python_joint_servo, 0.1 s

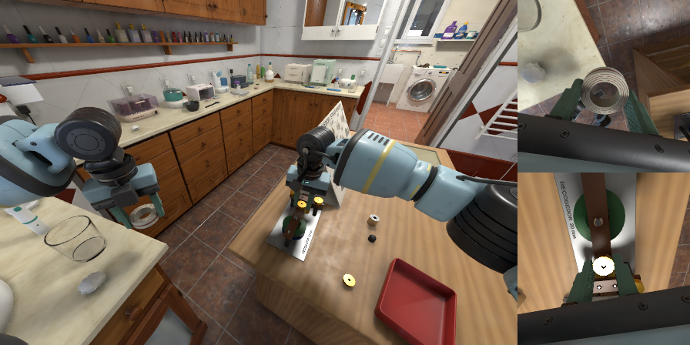R joints 117 14 -87 69 -93 91 70, 600 -65 84, 0 0 -100, 24 97 0, 27. L joints 113 66 -70 120 95 -103 -86, 430 317 161, 0 -1 -100, 63 -77 1, 56. Torso joints 372. Base. Head 9 37. Camera 212 13 488, 79 12 -60, 15 -99 0
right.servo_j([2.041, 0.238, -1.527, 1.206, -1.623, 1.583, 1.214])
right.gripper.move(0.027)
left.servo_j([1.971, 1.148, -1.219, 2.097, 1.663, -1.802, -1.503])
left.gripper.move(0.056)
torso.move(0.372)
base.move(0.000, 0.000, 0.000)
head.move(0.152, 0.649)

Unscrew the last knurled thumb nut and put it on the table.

right.servo_j([2.043, 0.236, -1.530, 1.202, -1.619, 1.583, 0.728])
right.gripper.move(0.017)
left.gripper.move(0.048)
